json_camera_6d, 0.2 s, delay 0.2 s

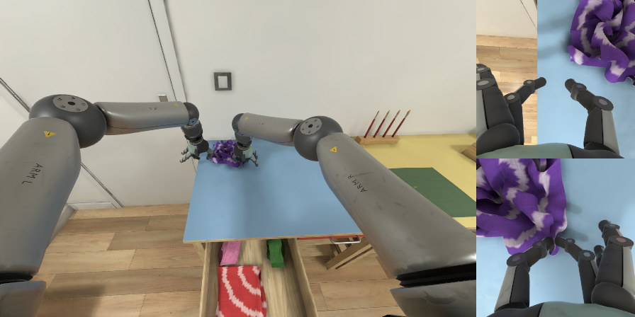R 25 12 849, 0 49 87, 100 0 -1, 0, tips 0 -13 145, 23 74 146, 0 5 147, -23 75 146. L -178 -5 804, -1 49 87, 100 -2 2, 30, tips 0 25 145, 23 -101 131, 0 -23 146, -23 -101 131. Base. Camera 1411, 0 -72 -69
{"right": {"position": [0.025, 0.012, 0.849], "rotation": [0.004, -0.874, 0.485, 1.000, 0.001, -0.006], "gripper": 0.000, "thumb": [0.000, -0.013, 0.145], "index": [0.023, 0.074, 0.146], "middle": [0.000, 0.005, 0.147], "ring": [-0.023, 0.075, 0.146]}, "left": {"position": [-0.178, -0.005, 0.804], "rotation": [-0.028, -0.870, 0.492, 1.000, -0.021, 0.020], "gripper": 0.030, "thumb": [0.000, 0.025, 0.145], "index": [0.023, -0.101, 0.131], "middle": [0.000, -0.023, 0.146], "ring": [-0.023, -0.101, 0.131]}, "base": [0.000, 0.000, 0.000]}

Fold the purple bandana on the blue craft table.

{"right": {"position": [0.054, 0.023, 0.836], "rotation": [-0.021, -0.867, 0.497, 1.000, -0.012, 0.022], "gripper": 0.000, "thumb": [0.000, 0.003, 0.138], "index": [0.023, 0.077, 0.145], "middle": [0.000, -0.018, 0.134], "ring": [-0.023, 0.078, 0.145]}, "left": {"position": [-0.178, -0.005, 0.804], "rotation": [-0.028, -0.870, 0.492, 1.000, -0.020, 0.020], "gripper": 0.030, "thumb": [0.000, 0.024, 0.145], "index": [0.023, -0.103, 0.128], "middle": [0.000, -0.023, 0.146], "ring": [-0.023, -0.103, 0.128]}, "base": [0.000, 0.000, 0.000]}
